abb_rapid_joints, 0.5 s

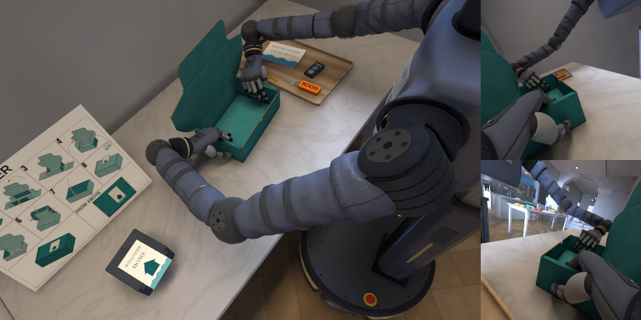R joints 52 21 -50 46 108 -100 -77, 501 -123 40, -48 24 -84, -13 93 34, 4, tips 19 35 125, 19 55 126, 4 52 126, -12 49 121, -27 50 109. L joints 50 26 -54 54 113 -91 -79, 500 123 33, -39 -29 -88, 12 93 -36, 4, tips 23 -40 122, 21 -59 125, 5 -57 123, -12 -59 120, -28 -61 110. Torso joints 686. Base. Camera 115 508 811, 36 -40 -84, -86 -50 -13
T_ROB_R: MoveAbsJ [51.8,21.2,-49.7,46.3,108.3,-99.6,-77.3], vmax, fine, tool0;
T_ROB_R: g_MoveTo 3.7;
T_ROB_R: Set_thumb [18.9,35.1,124.8];
T_ROB_R: Set_index [18.6,55.3,126.4];
T_ROB_R: Set_middle [4.2,52.2,125.6];
T_ROB_R: Set_ring [-12.3,48.8,120.8];
T_ROB_R: Set_little [-27.1,49.7,108.7];
T_ROB_L: MoveAbsJ [50.3,26.4,-54.1,53.8,113.5,-91.5,-79.4], vmax, fine, tool0;
T_ROB_L: g_MoveTo 3.6;
T_ROB_L: Set_thumb [23.1,-39.8,121.8];
T_ROB_L: Set_index [20.9,-59.4,124.5];
T_ROB_L: Set_middle [4.6,-57.4,123.0];
T_ROB_L: Set_ring [-12.2,-59.0,120.4];
T_ROB_L: Set_little [-28.2,-60.9,109.6];
Set_torso [686.0];
Set_base [0.0,0.0,0.0];

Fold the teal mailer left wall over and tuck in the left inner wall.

T_ROB_R: MoveAbsJ [51.6,21.0,-49.5,45.9,108.5,-99.4,-77.7], vmax, fine, tool0;
T_ROB_R: g_MoveTo 24.5;
T_ROB_R: Set_thumb [16.9,22.5,124.1];
T_ROB_R: Set_index [17.4,69.4,125.3];
T_ROB_R: Set_middle [4.2,67.7,125.6];
T_ROB_R: Set_ring [-12.3,67.3,121.7];
T_ROB_R: Set_little [-28.0,64.6,108.6];
T_ROB_L: MoveAbsJ [50.4,25.7,-54.2,52.5,113.6,-91.9,-79.7], vmax, fine, tool0;
T_ROB_L: g_MoveTo 19.6;
T_ROB_L: Set_thumb [18.9,-28.2,124.0];
T_ROB_L: Set_index [21.0,-67.2,125.6];
T_ROB_L: Set_middle [4.6,-66.3,124.8];
T_ROB_L: Set_ring [-12.2,-67.6,121.4];
T_ROB_L: Set_little [-28.1,-68.3,109.6];
Set_base [-0.1,0.0,0.0];
